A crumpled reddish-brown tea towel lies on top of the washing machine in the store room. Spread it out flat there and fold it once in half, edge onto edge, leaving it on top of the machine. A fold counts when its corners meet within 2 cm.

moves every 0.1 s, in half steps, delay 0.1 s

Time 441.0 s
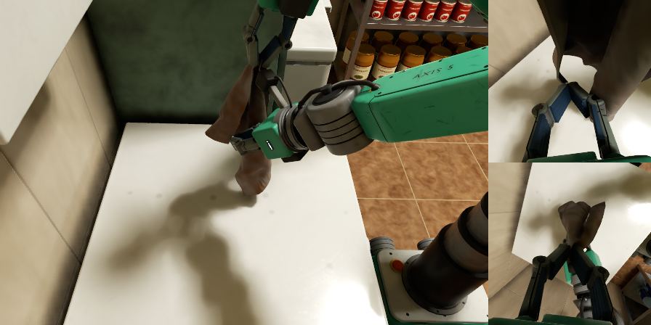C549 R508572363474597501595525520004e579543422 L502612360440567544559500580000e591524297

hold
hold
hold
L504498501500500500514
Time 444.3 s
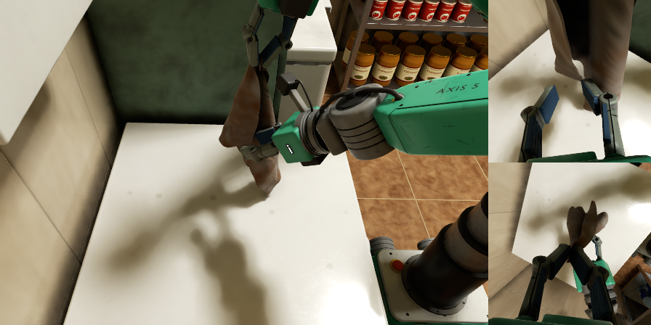C549 R508572363474597501595525520004e579543422 L509612358440567544559500581034e590525285

hold
hold
hold
hold
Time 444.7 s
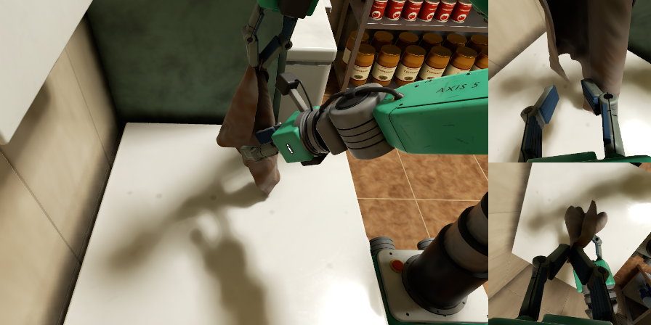C549 R508572363474597501595525520004e579543422 L509612358440567544559500580034e590525285

hold
hold
hold
hold
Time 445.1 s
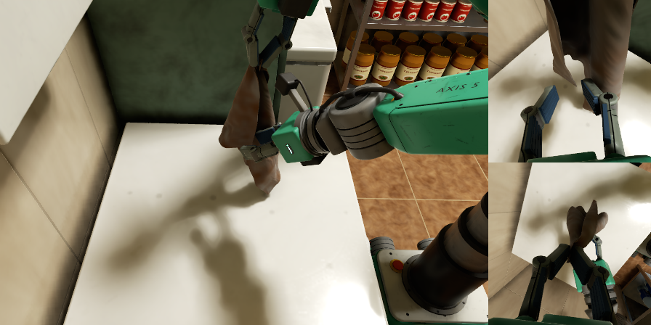C549 R508572363474597501595525520004e579543422 L509612358440567544559500580034e590525285

hold
hold
hold
hold
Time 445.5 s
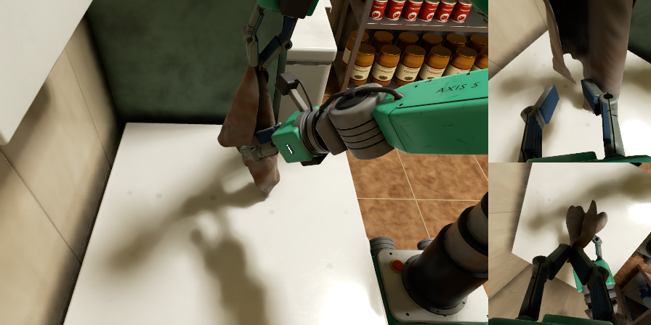C549 R508572363474597501595525520004e579543422 L509612358440567544559500580034e590525285

hold
hold
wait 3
L502498501500498500503
L499498504
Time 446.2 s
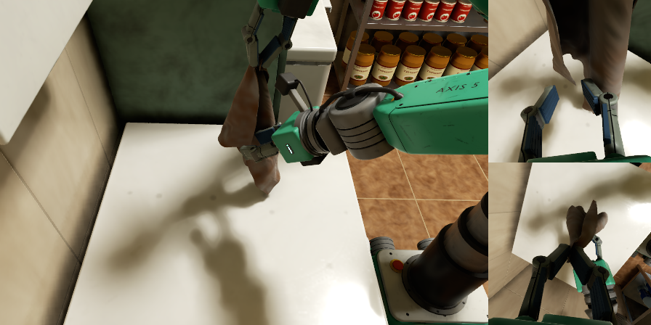C549 R508572363474597501595525520004e579543422 L509612358440567544559500581034e590525285

L495498507500500500504
L489496511
L486496514
L485496518
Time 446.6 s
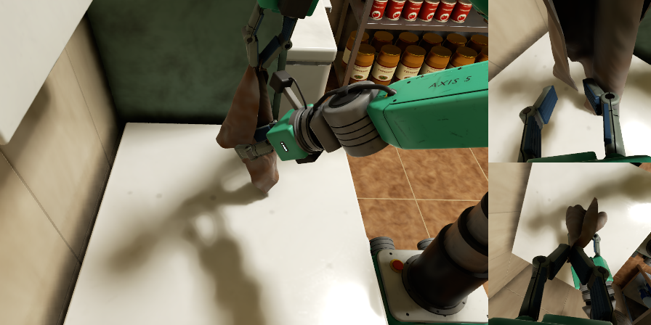C549 R508572363474597501595525520004e579543422 L506612360440567544559499581038e590524291

L483496517
L489494513
L495496509
L499496504499500502500
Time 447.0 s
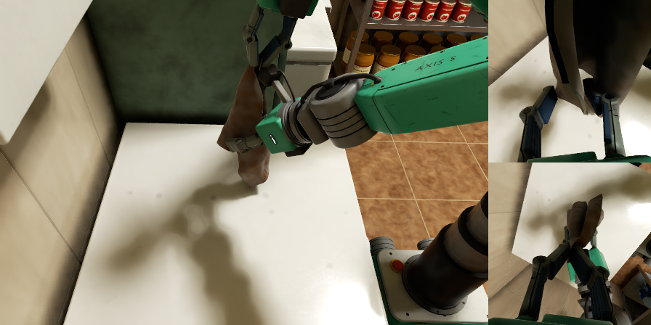C549 R508572363474597501595525520004e579543422 L503611362440567544559500581038e592523301

hold
hold
L504500500500500500462
hold
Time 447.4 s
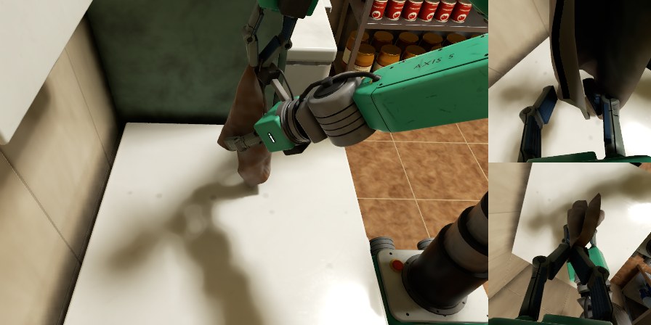C549 R508572363474597501595525520004e579543422 L503611362440567544559500581038e592523300

hold
hold
hold
hold
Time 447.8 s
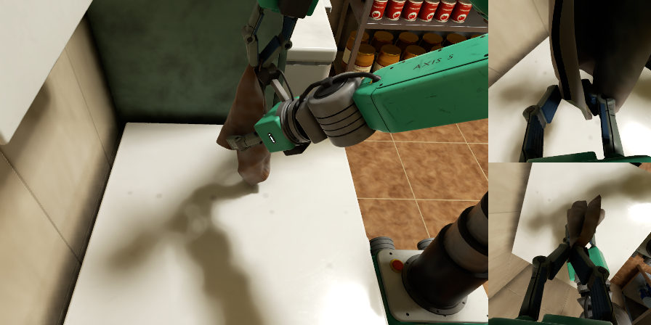C549 R508572363474597501595525520004e579543422 L503611362440567544559500581003e592523300

hold
hold
hold
hold
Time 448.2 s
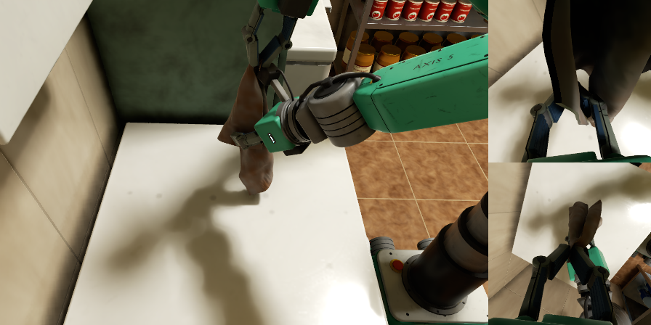C549 R508572363474597501595525520004e579543422 L503611362440567544559500581003e592523300

hold
hold
hold
L504500500
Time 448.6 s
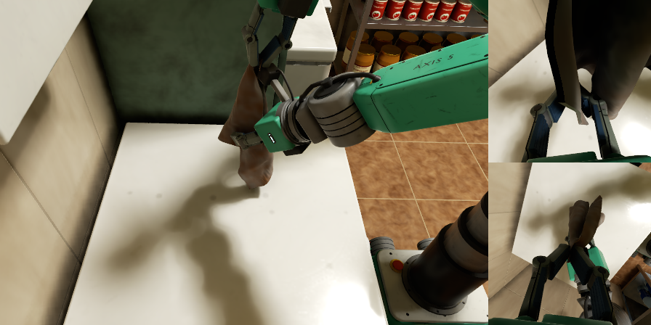C549 R508572363474597501595525520004e579543422 L503611362440567544559500581003e592523300

hold
hold
hold
hold
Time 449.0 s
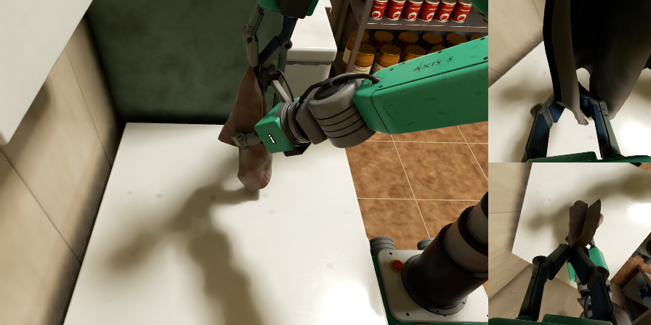C549 R508572363474597501595525520004e579543422 L503611362440567544559500581003e592524299

hold
hold
hold
hold
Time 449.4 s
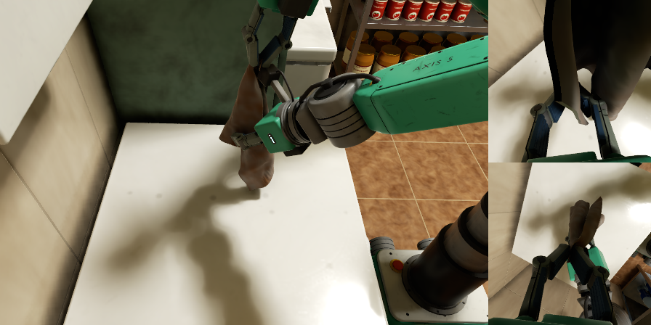C549 R508572363474597501595525520004e579543422 L503611362440567544559500581003e592524300

hold
hold
hold
hold
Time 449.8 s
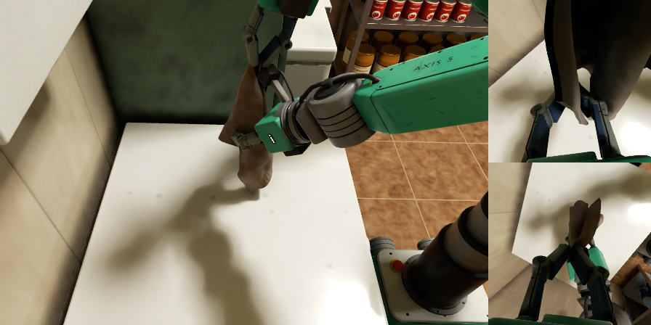C549 R508572363474597501595525520004e579543422 L503611362440567544559500581003e592524300

hold
hold
hold
hold
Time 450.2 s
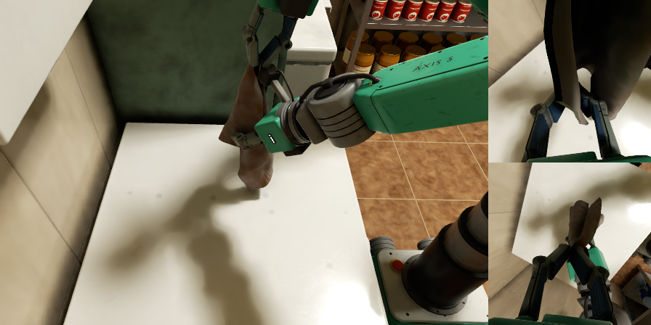C549 R508572363474597501595525520004e579543422 L503611362440567544559500581003e592524300

hold
hold
hold
hold
Le491506495
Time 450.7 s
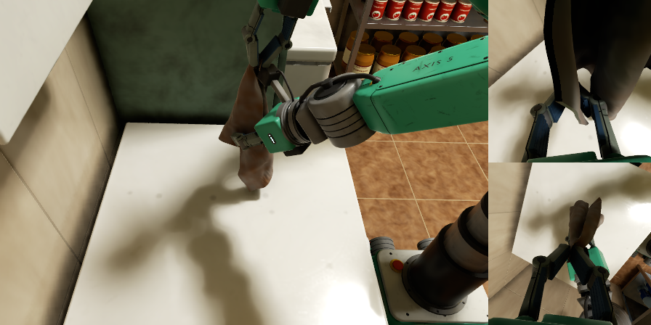C549 R508572363474597501595525520004e579543422 L503611362440567544559500581003e592524300

Le484512479
R502498501502496501500 L500496494497502501500e478518462
R497500501505488504500 L498492482491504501500e476524444
R490500503510478506500 L494484466481508504500e474530424
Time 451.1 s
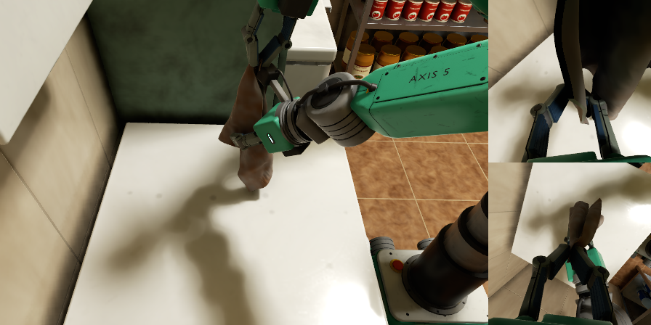C549 R508572363473596501594526524004e578543422 L502611361440568542560503580003e589526292

R483502506516466508500 L488476446471512504500e473536413
R474504505522454510500 L479466426463516503500
R470506506525446512500 L475462415455520504500
R466508506527440514500 L469454418450522507500
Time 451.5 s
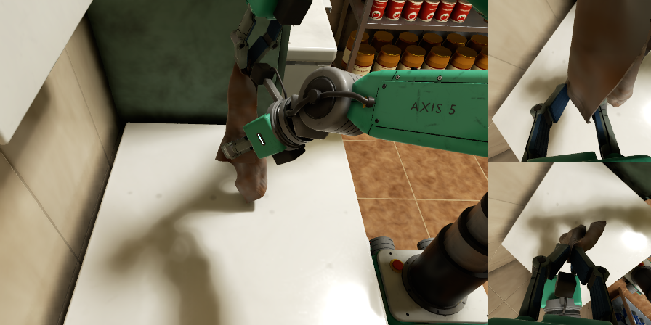C549 R502573364465593506578526557004e578545420 L497605345443576530568524569003e586531274

R462512509528436515500 L466448427446522507500
R459518512530436516500 L459442444444522506500
R455522513530434516500 L454436459442524506500e485508533
R453522512528436515500 L456436470446524507500e484508543
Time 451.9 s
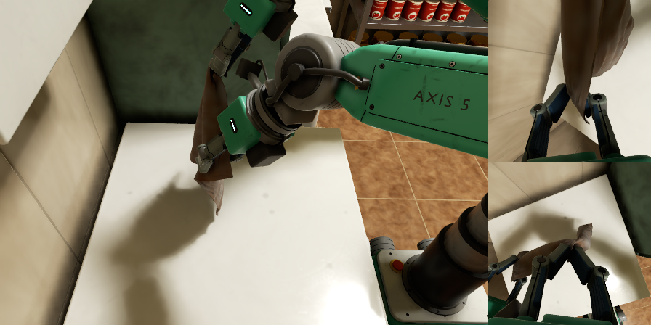C549 R492578365451587506538515591004e576547423 L488593331443582508577550540003e585532275

R457520511527442514500 L461442479452520507500e487508546
R469514508520456510500 L470452484461514507500
R483508506512470507500 L480466490474510505500
R492504503507484505500 L491480495486506503500
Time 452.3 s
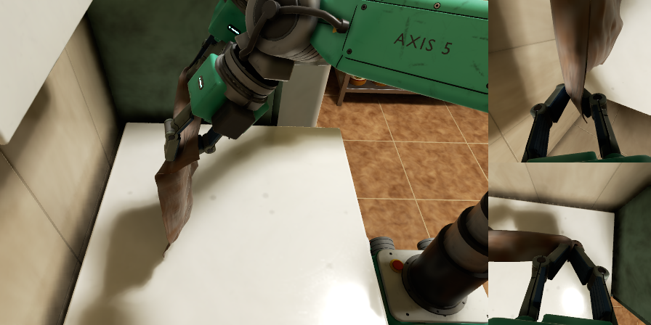C549 R484582366444583501504501600004e574551426 L481583327440580492578561515003e583532283

R499500502503494503500 L499490497
hold
hold
hold
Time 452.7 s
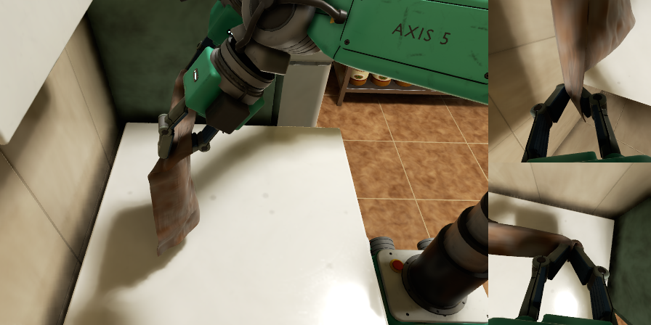C549 R484582366443582500501500600004e574551426 L480582327439579490578561513003e583532284

hold
hold
L502496501
L501494503
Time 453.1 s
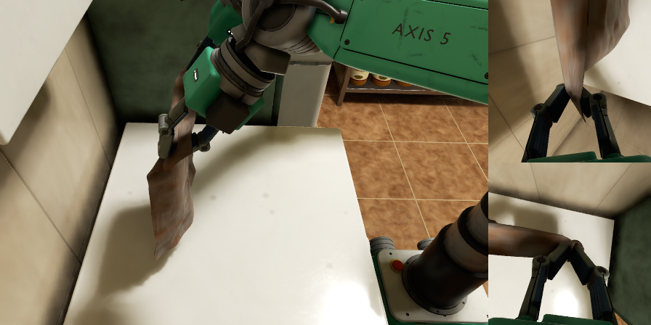C549 R484582366443582501501500600004e574551426 L480582327439579490578561513003e583532284

hold
hold
hold
hold
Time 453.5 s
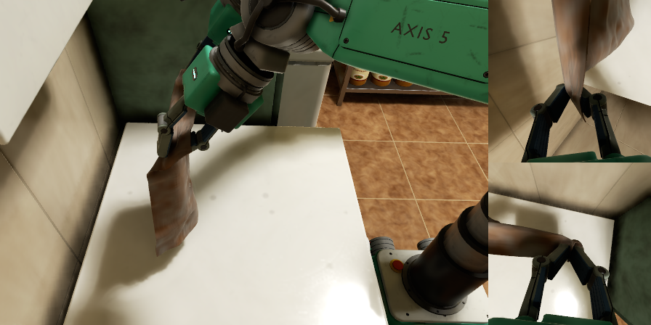C549 R484582366443582501501500600004e574551426 L480582327439579490578561513003e583532284

hold
hold
hold
hold
